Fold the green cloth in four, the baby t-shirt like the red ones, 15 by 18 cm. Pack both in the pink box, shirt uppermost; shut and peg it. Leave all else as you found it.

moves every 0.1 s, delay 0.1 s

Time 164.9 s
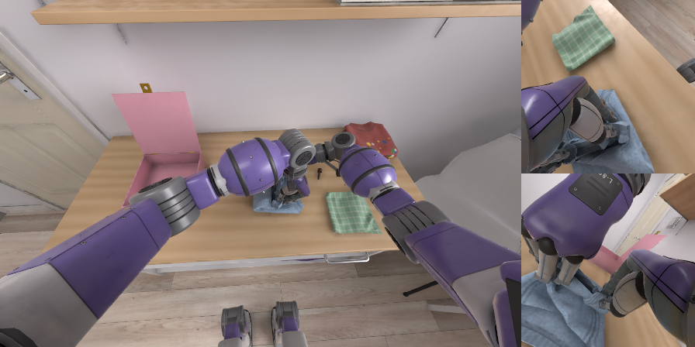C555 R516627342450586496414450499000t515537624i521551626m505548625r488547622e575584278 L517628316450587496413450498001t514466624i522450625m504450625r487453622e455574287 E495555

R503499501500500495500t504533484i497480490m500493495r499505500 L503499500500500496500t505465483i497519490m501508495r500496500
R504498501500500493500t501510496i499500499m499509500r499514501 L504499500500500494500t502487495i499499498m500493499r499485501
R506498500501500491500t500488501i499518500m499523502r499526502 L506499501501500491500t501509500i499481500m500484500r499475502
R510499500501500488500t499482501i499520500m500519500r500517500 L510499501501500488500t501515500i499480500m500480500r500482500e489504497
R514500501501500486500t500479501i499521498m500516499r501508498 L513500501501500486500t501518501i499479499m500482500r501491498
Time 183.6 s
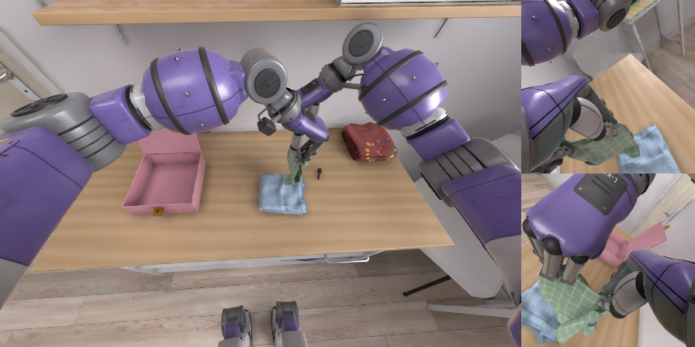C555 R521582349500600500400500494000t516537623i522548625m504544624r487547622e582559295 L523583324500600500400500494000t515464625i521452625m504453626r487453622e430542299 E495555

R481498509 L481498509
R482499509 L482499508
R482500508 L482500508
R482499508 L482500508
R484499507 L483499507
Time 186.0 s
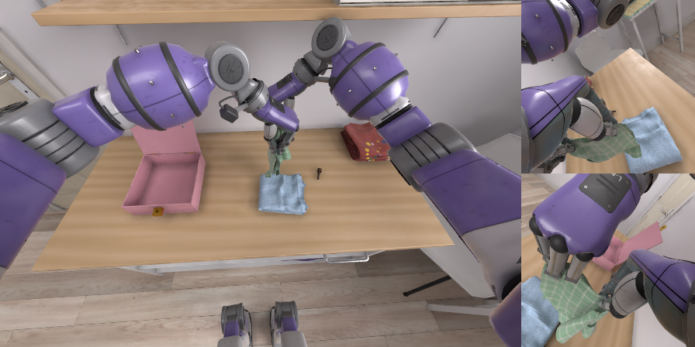C555 R509583354500600500400500495000t516537623i522548625m504544624r487547622e570557301 L510582330500600500400500494000t515464625i521452625m504453626r487453622e420543296 E495555

B500515500
B501519500
B501523500
B501527500
B501530500
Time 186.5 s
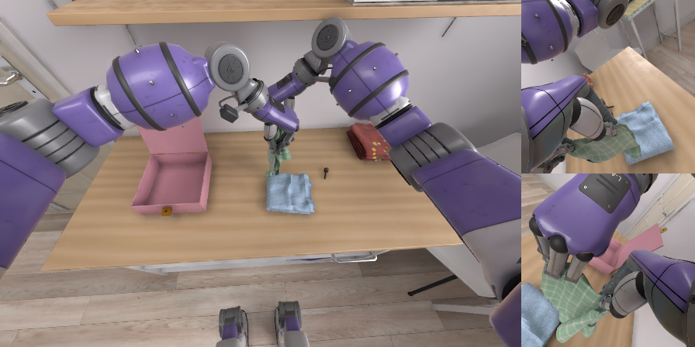C555 R509583354500600500400500495000t516537623i522548625m504544624r487547622e568557301 L509582330500600500400500494000t515464625i521452625m504453626r487453622e419542296 E495555

B501532500
R504499501500500501500 B500499500
hold
hold
hold
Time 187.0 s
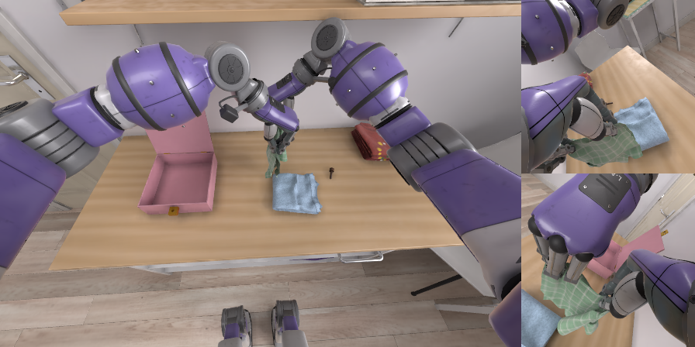C555 R509583354500600499400500495000t516537623i522548625m504544624r487547622e571557301 L510582330500600500400500494000t515463625i521452625m504454625r487453622e421543296 E495555

hold
hold
hold
hold
hold
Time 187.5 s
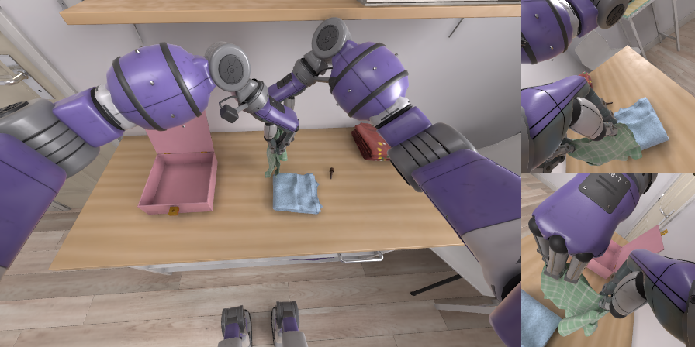C555 R509583354500600499400500495000t516537623i522548625m504544624r487547622e571557301 L510582330500600500400500494000t515463625i521452625m504454625r487453622e422543296 E495555

hold
R500500500 L500500500
hold
hold
hold
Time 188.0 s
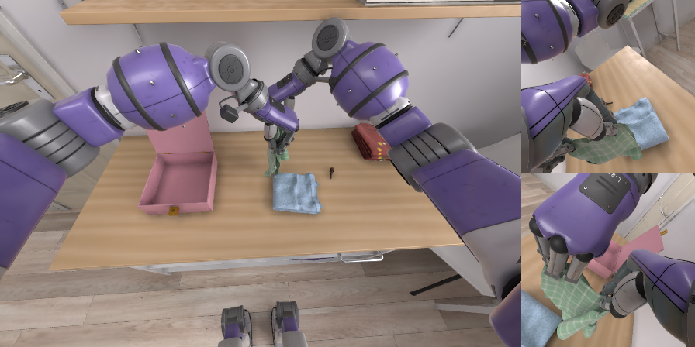C555 R509583354500600500400500495000t516537623i522548625m504544624r487547622e571557301 L510582330500600500400500494000t515463625i521452625m504454625r487453622e422543296 E495555

hold
hold
hold
hold
hold
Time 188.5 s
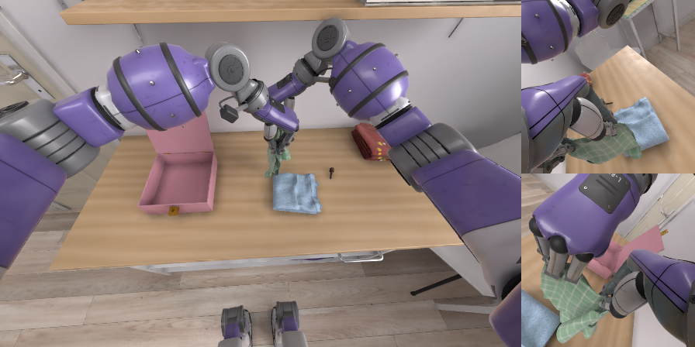C555 R509583354500600499400500495000t516537623i522548625m504544624r487547622e571557301 L510582330500600500400500494000t515463625i521452625m504454625r487453622e422543296 E495555

hold
hold
hold
hold
hold
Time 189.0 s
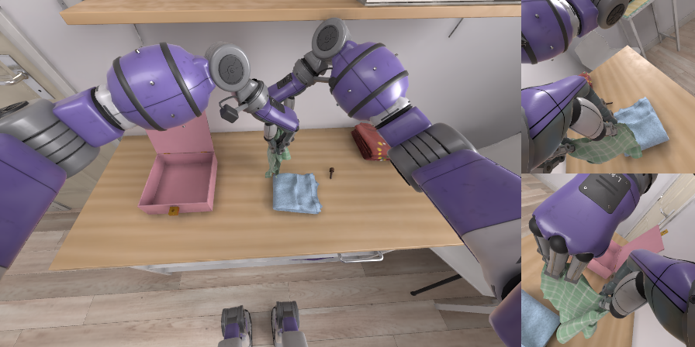C555 R509583354500600499400500495000t516537623i522548625m504544624r487547622e571557301 L510582330500600500400500494000t515463625i521452625m504454625r487453622e422543296 E495555

hold
hold
hold
hold
hold
hold
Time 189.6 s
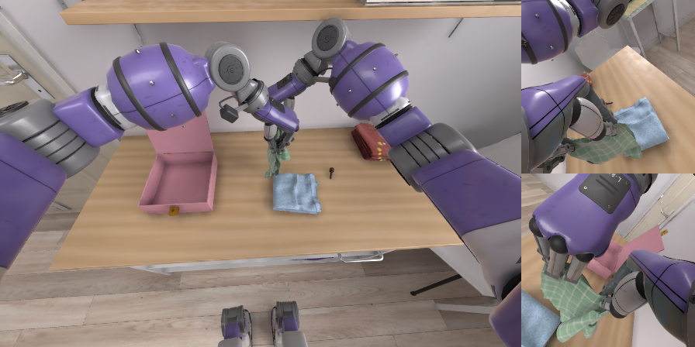C555 R509583354500600499400500495000t516537623i522548625m504544624r487547622e571557301 L510582330500600500400500494000t515463625i521452625m504454625r487453622e422543296 E495555

hold
hold
R500500499502500500500 L500500498502500500500
R500500497505500500500 L500501496505500500500
R500501496507500501500 L501502495507500501500
R500502495509500501500 L501502494508500501500
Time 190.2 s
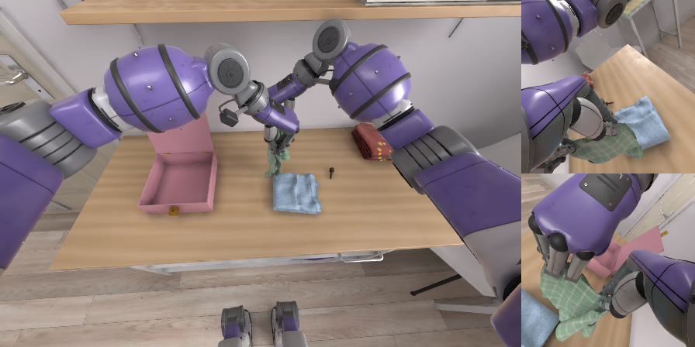C555 R509583353499600505400499495000t516537623i522548625m504544624r487547622e573559299 L510583329500600506400500494000t515463625i521452625m504454625r487453622e420543296 E495555

R501502495509499500500 L501502494509500501500
R501501495508499500500 L501502493509500500500
R500501496507500501500 L500501494507500500500
R500501496506500501500 L500501495506500500500
hold
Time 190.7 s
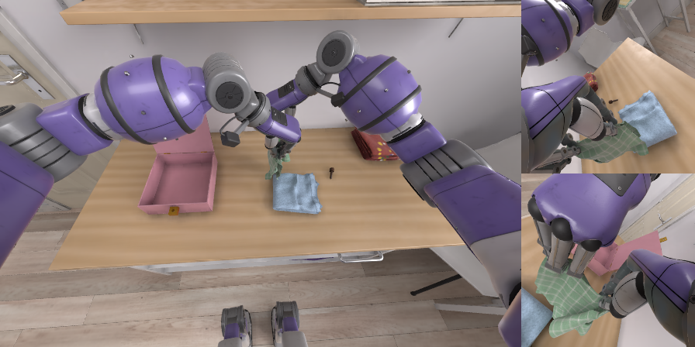C555 R509583351498598520400499494000t516537623i522548625m504544624r487547622e578562295 L510583327499598520400500494000t515463625i521451625m504454626r487453622e417543294 E495555

R500500500501500500500
hold
hold
hold
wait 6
R500504501502500500500 L500503499
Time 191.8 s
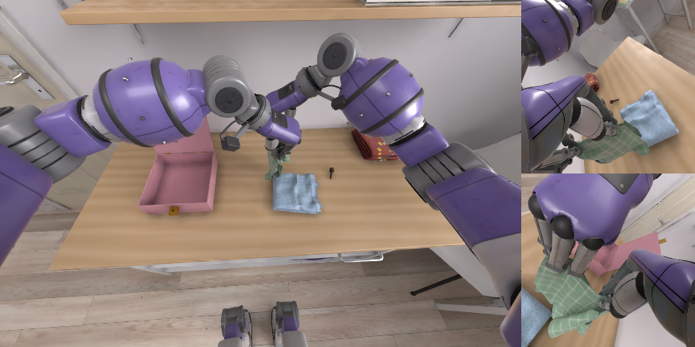C555 R509583351498598520400499494000t517537623i522548625m504544624r487547622e579562295 L510584327499598521400500494000t515463625i521451625m504453626r487453622e417543294 E495555

R499507501503500500500 L499506499500500501500
R498508500504500500500 L498508499
R498507500504500500500 L498507499
R499505501 L498505499
R500502501
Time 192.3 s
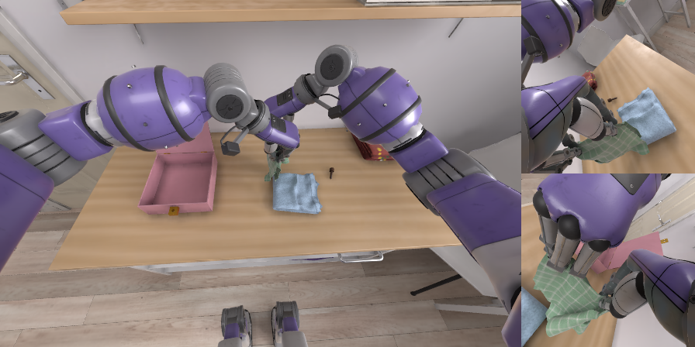C555 R508587351498597526400500494000t517537623i522548625m504544624r487547622e580565293 L510587326498598521400499494000t515463625i521451625m504453626r487453622e417545293 E495555

hold
hold
hold
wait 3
B500503500
B500508500
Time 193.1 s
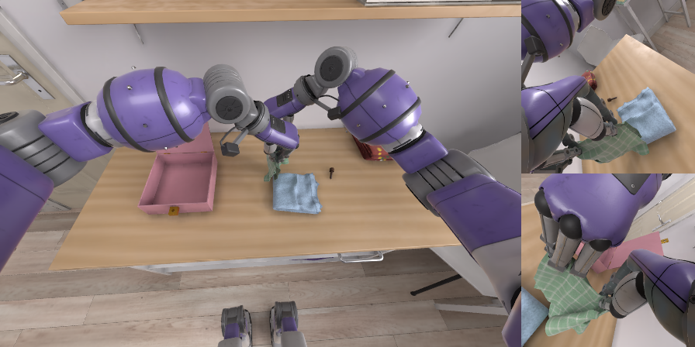C555 R508587351498597526400500494000t517537623i522548625m504544624r487547622e579565293 L509587326498598521400499494000t515463625i521451625m504453626r487453622e416545293 E495555

B500514500
B500520500
B500526500
B500530500
B500533500
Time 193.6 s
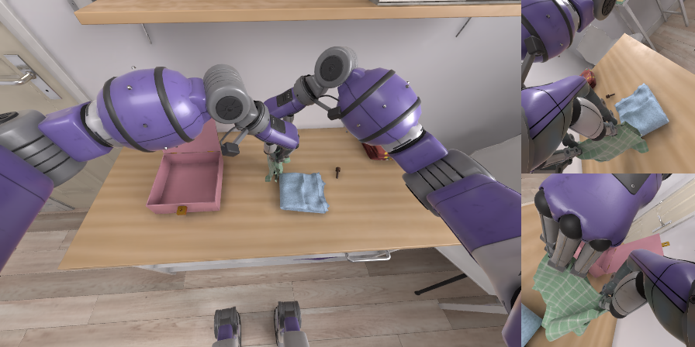C555 R508587351498597526400499494000t517537623i522548625m504544624r487547622e578565292 L509587326498598521400499494000t515463625i521451625m504453626r487453622e414545293 E495555

B500535499
B500536499
B500538500
B500537500
B500535500
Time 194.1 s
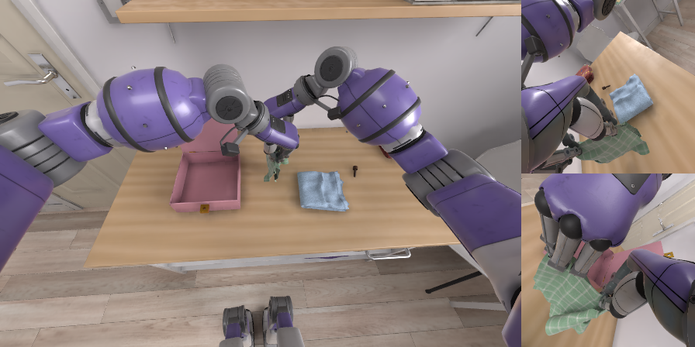C555 R508587351498597526400500494000t517537623i522548625m504544624r487547622e578565292 L509587326498598521400499494000t515463625i521451625m504453626r487453622e415545293 E495555

B500532499
B500528500
B500525500
B500520500
B500515500
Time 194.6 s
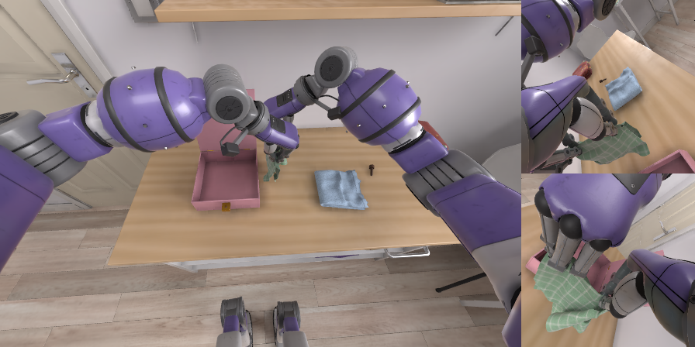C555 R508587351498597526400500494000t517537623i522548625m504544624r487547622e579565293 L510587326498598521400499494000t515463625i521451625m504453626r487453622e416545293 E495555

B500508500
hold
hold
hold
hold
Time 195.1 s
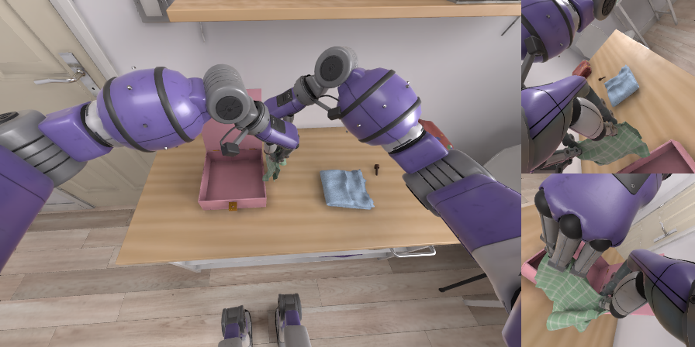C555 R508587351498597526400500494000t517537623i522549625m504544624r487547622e580565293 L509587326498598521400499494000t515463625i521451625m504453626r487453622e416545293 E495555

hold
R500500500 L500500500
hold
hold
hold
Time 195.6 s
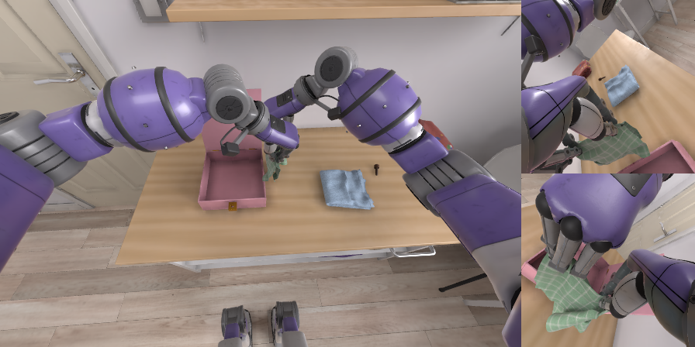C555 R508587351498597526400500494000t517537623i522548625m504544624r487547622e580565293 L510587327498598521400499494000t515463625i521451625m504453626r487453622e417545293 E495555

hold
hold
hold
hold
hold
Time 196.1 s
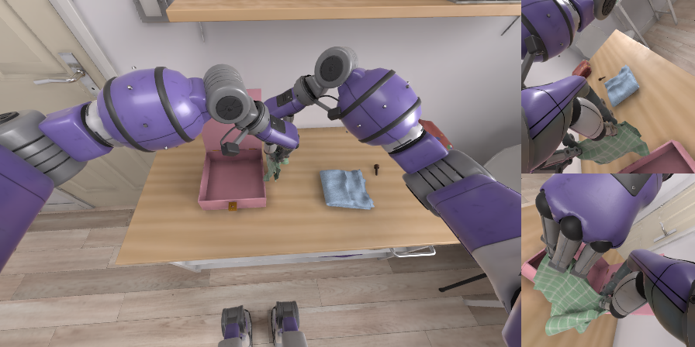C555 R508587351498597526400500494000t517537623i522548625m504544624r487547622e580565293 L510587327498598521400499494000t515463625i521451625m504453626r487453622e417545293 E495555

hold
hold
hold
hold
hold
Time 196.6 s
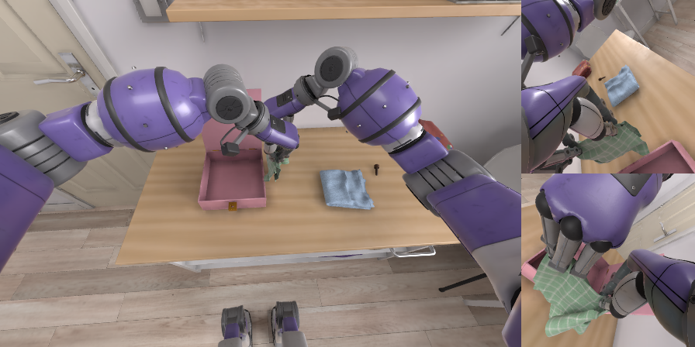C555 R508587351498597526400500494000t517537623i522548625m504544624r487547622e580565293 L510587327498598521400499494000t515463625i521451625m504453626r487453622e417545293 E495555

hold
hold
hold
hold
hold
R505503502 L505503501
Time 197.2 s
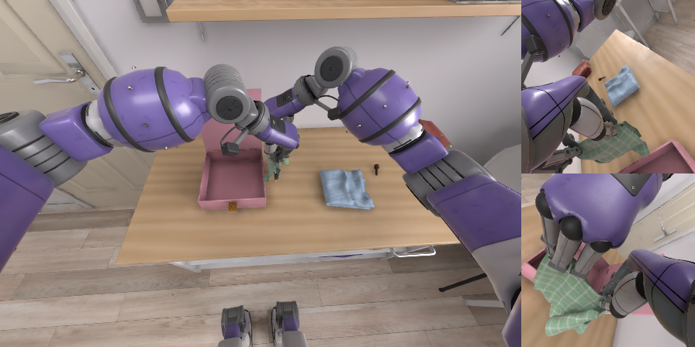C555 R508587351498597526400500494000t517537623i522548625m504544624r487547622e580565293 L510587327498598521400499494000t515463625i521451625m504453626r487453622e417545293 E495555

R510506504499500500500 L511506502
R512508504 L512508503499500500500
R510509504499500500500 L510508503
R507509504499500500500 L507509503499500499500
R503509505499500500500 L504509503499500499500
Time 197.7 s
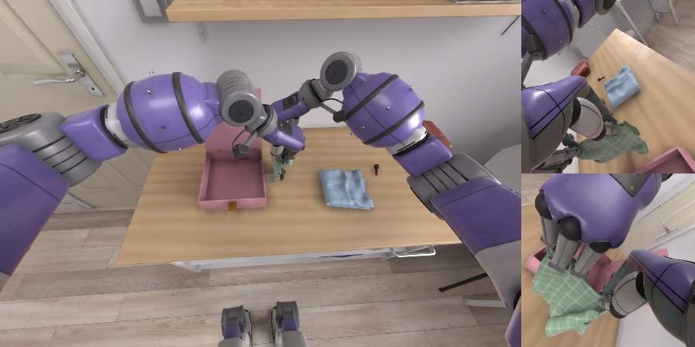C555 R513591352498597524400500494000t517537623i522548625m504544624r487547622e581565291 L514591328499598520400500495000t515463625i521451625m504453626r487453622e421547295 E495555

R500511505498500500500 L499511504498500500500
R496512505497500500500 L496512504497500500500
R492513506497500500500 L492513504497500500500
R489512505497500499500 L490512504497500500500
R488509503498500499500 L488509503497500500500
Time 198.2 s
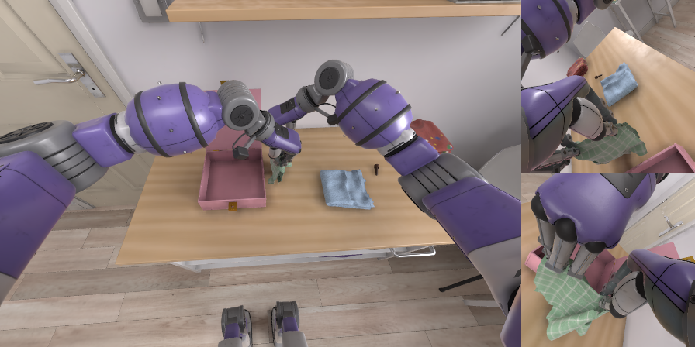C555 R510597355498598520400499494000t517537623i522549625m504544624r487547622e577567293 L512597330499599515400500495000t515463625i521451625m504453626r487453622e421550294 E495555

R487506502498500500500 L487506501497499499500
R485504501498500500500 L484504500497499499500
R482503501498500500500 L482503500497500500500
R480503501498500500500 L480503500
R479502500498500500500 L479503499498500500500
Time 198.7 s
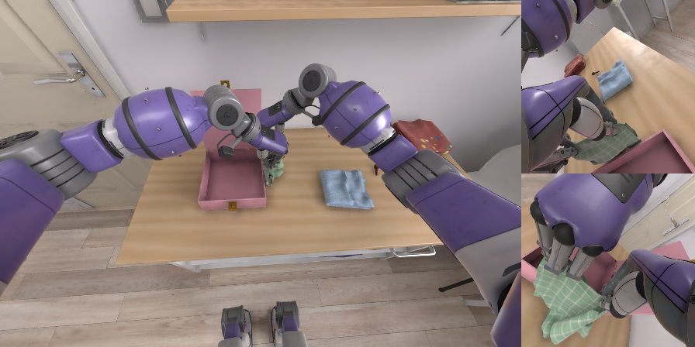C555 R502599355499599516400499495000t517537623i522548625m504544624r487547622e570567296 L504599330499599511400500494000t515463625i521451625m504453626r487453622e415551291 E495555

R478502500498500499500 L478503499497500500500
R479503499498500499500 L478504499497500500500
R480506499497499500500 L479506499497500500500e487498492
R482508500 L481508498497500500500
R483511500498500500500 L483512499
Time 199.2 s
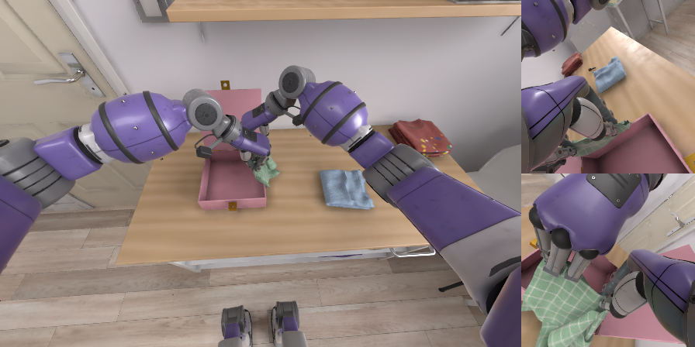C555 R492602355499599511400500494000t517537623i522549625m504544624r487547622e561567298 L493602330500600506400500495000t515463625i521451625m504453626r487453622e408551287 E495555

R484516499498500500500 L484516499497500500500
R485518499498500500500 L485518499
R486518500498500500500 L486518499498500500500
R486518500498500499500 L486519499498499499500
R487518499499500498500 L486519499498499498500
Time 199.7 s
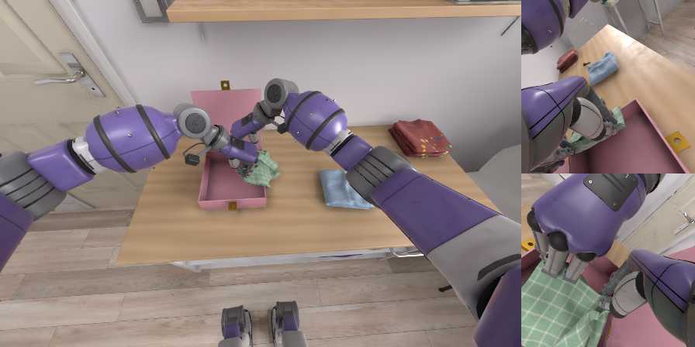C555 R484611354500600507400500494000t517537623i522549625m504544624r487547622e553569299 L485611329501600502400501494000t515463625i521451625m504453626r487453622e405555282 E495555

R487517499499500497500 L487518498499500498500
R488517499499500497500 L487518498499500497500
R488516500500500497500 L487518499499500497500
R488516500500500497500 L488517499499500497500
R488515500500500497500 L488516499500500498500
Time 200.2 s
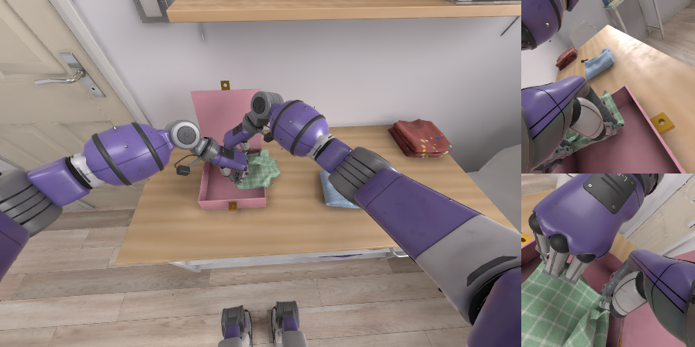C555 R477620354505600506400505494000t516537623i522549625m504544624r487547622e545569299 L479619329506600501400506495000t515463625i521451625m504453626r487453622e403560278 E495555

R488515500 L487516499
R488513500 L488514499500500499500
R488512499 L488513498
R489512499 L488512498e496501496
R489511499 L488512499
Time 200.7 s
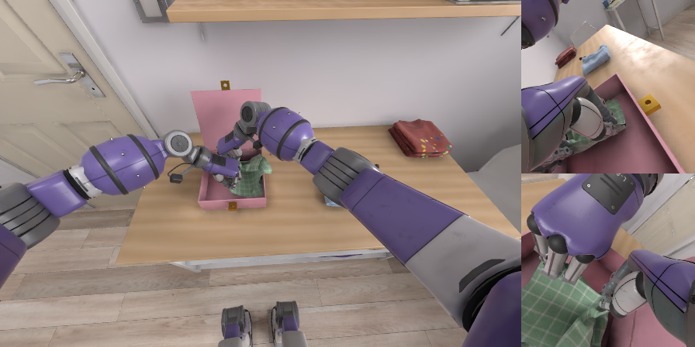C555 R471627353507600505400507494000t516537623i522549625m504544624r487547622e537569298 L473626328508600501400508495000t515463625i521451625m504453626r487453622e401562274 E495555

R489510499 L488511499
R489508499500500501500 L488510498500500501500
R489508499500500502500 L489509498499500502500
R489507500500500503500e491497501 L489508499499500503500
R489506500500500503500e492496501 L490507499500499504500
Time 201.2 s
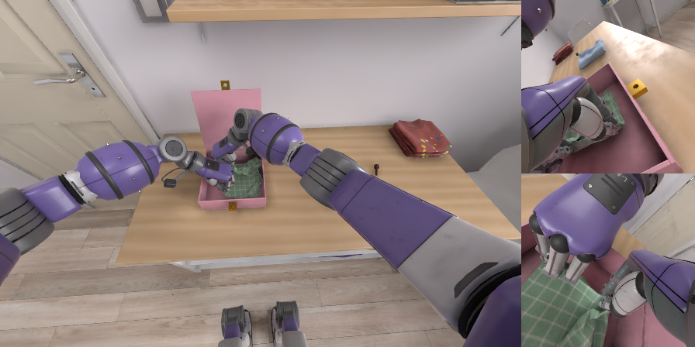C555 R465631352504600505400505494000t516537623i522549625m504544624r487547622e531568298 L467631328505600500400505495000t515463625i521451625m504453626r487453622e400563273 E495555

R490506500500500503500e492496501 L490506499500499504500
R490505499500500503500e490495500 L489505499500500503500
R490505500500500503500e489495499 L489505499500500503500
L493504499
L498502499
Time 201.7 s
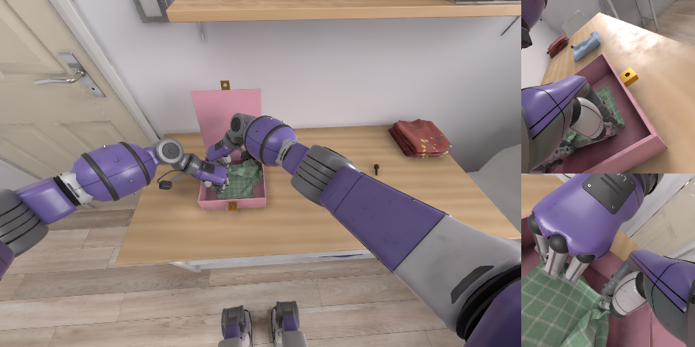C555 R460634352500600505400500494000t516537623i522549625m504544624r487547622e526566298 L462634327500600500400500494000t515463625i521451625m504453626r487453622e399562272 E495555

hold
hold
R503494501501500500500 L502494500
R505488500e519500505 L504488500
R506485500501500500500 L506484500501500500500
R507484500501500500500 L506485499
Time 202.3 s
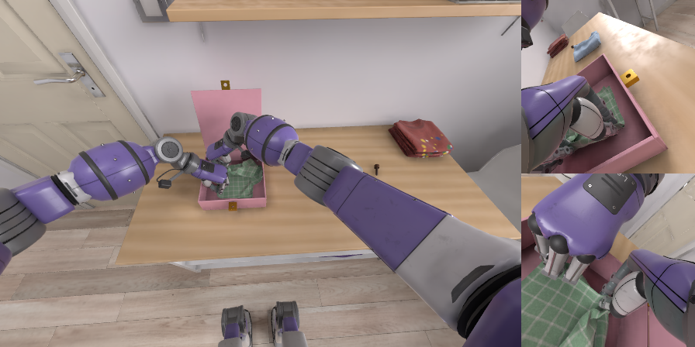C555 R461630352500600506400500494000t516537623i522549625m504544624r487547622e532566299 L463630328500600501400500494000t515463625i521451625m504453626r487453622e398560272 E495555

R506484500502500500500 L506485499
R507484500 L506484500501500500500
R507484500501499500500 L507484500
R507484500501499500500 L507484499501500500500
R508483500502500500500 L506484499501500500500
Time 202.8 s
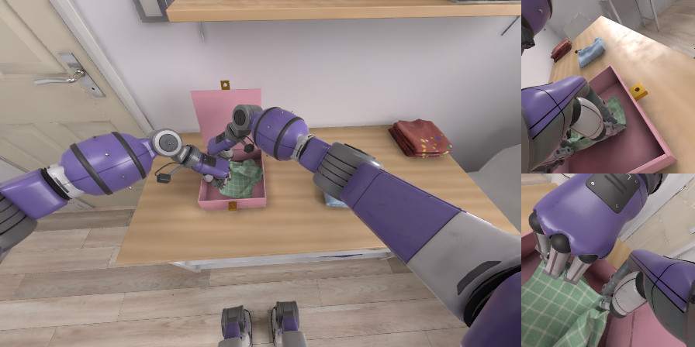C555 R464622352500600509400500494000t516537623i522549625m504544624r487547622e540566300 L466622328500600503400500494000t515463625i521451625m504453626r487453622e397558273 E495555

R508484500 L506484499501500500500
R508484500502500501500 L507484499501500500500
R509483500502500501500 L508484498502500500500e498491503
R509483499503500500500 L509484498502500500500
R510482498503500500500 L509483497502500500500
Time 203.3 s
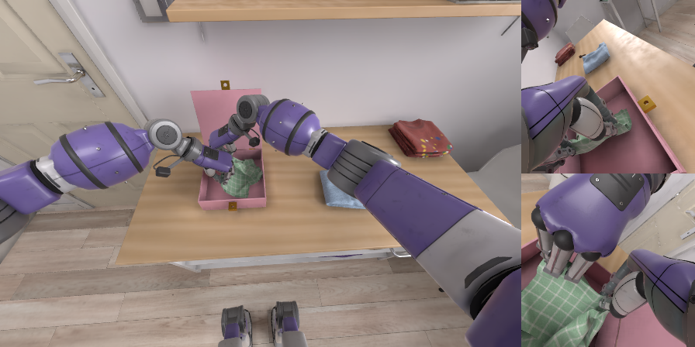C555 R468614352499599513400499494000t517537623i522549625m504544624r487547622e548565301 L470614327500600506400500494000t515463625i521451625m504453626r487453622e396554274 E495555

R510482497502500500500 L509482497502500500500
R510482497502500500500 L509482497503500500500
R511482497503500500500 L510482496503500500500
R511482497503500500500 L510482496
R511482496503500500500 L510482495502500500500
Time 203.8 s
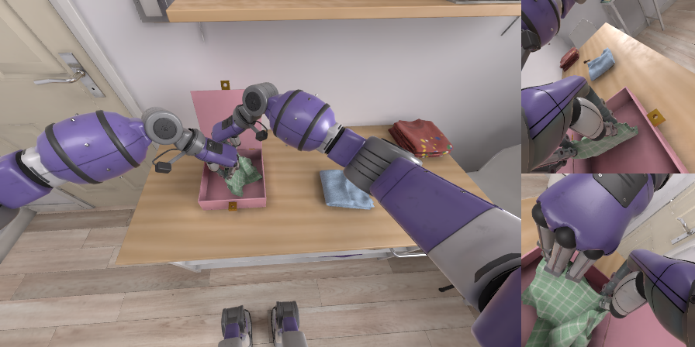C555 R473605351498598518400499494000t517537623i522549625m504544624r487547622e556564301 L475605326500599510400500494000t515463625i521451625m504453626r487453622e395551275 E495555

R511481496503500500500 L510482495503500501500
R511481495 L510481494
R511480495502500500500 L511480493502500500500
R511480493 L510480492
R511478491 L509478491
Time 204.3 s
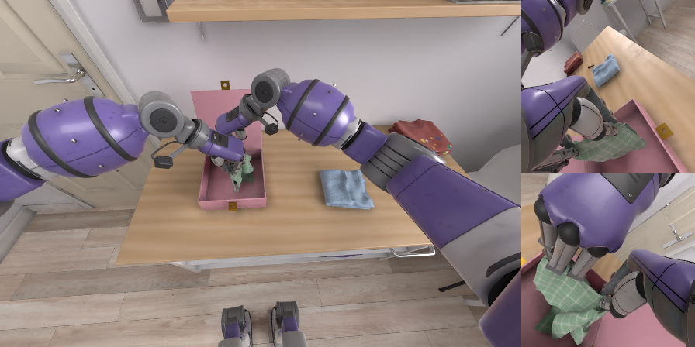C555 R478595348498598522400499494000t517537623i522549625m504544624r487547622e563562301 L480595323499599514400500495000t515463625i521451625m504453626r487453622e395548277 E495555

R511477490 L510477489e500488505
R511477488 L510477487
R511478486 L510479485
R512480486 L511481485
R513485486 L512485485
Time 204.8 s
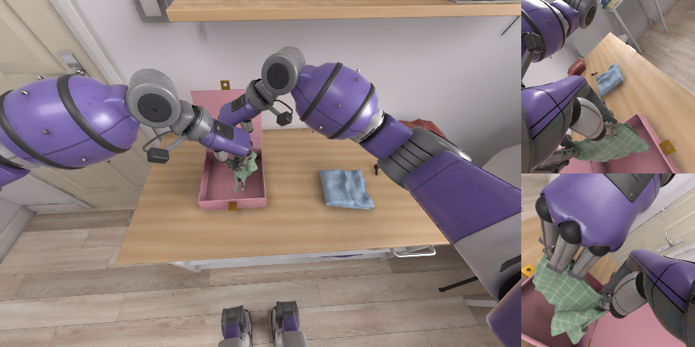C555 R483584342498597522400499494000t517537623i522549625m504544624r487547622e570558301 L485584317499599514400500495000t515463625i521451625m504453626r487453622e396542279 E495555

R515490486 L513490484499500500500
R516495485498500499500 L515495484498500500500
R518497484497500499500 L517497484497500500500
R519499484497500499500 L518499483497500500500
R521500483497500500500 L520499482497500500500
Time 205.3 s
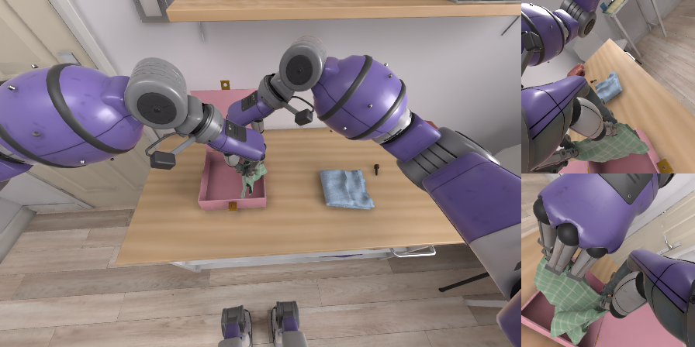C555 R491580334498598520400499494000t517537623i522549625m504544624r487547622e578558297 L492580309499599512400500495000t515463625i521451625m504453626r487453622e400542283 E495555

R523500481496500500500 L522500481497500499500
R525499481496500499500 L524500480497500499500
R525499481496500499500 L525500480497500500500
R526500482496500499500 L525500481497500500500e520500514
R528500482496500499500t504538479 L526500482497500500500e522500514
